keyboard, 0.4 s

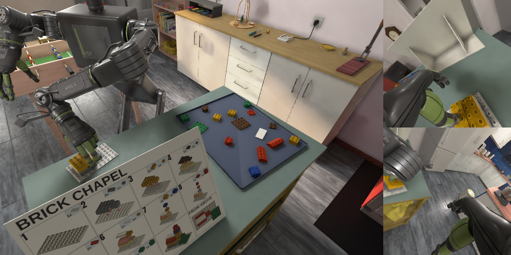R -596 400 627, 0 100 0, -22 0 -98, 96, tips 15 -12 123, 21 106 124, 4 106 125, -13 107 122, -28 104 102. L -349 549 437, 14 98 -12, -76 18 62, 69, tips 15 -5 125, 24 -88 125, 6 -89 125, -10 -41 62, -21 -39 57. Base. Camera 626, 1 69 73, 100 -1 0

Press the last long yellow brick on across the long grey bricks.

R> d1 L> d3 f14 s3 x1 ring 0 0 2 little 0 0 2
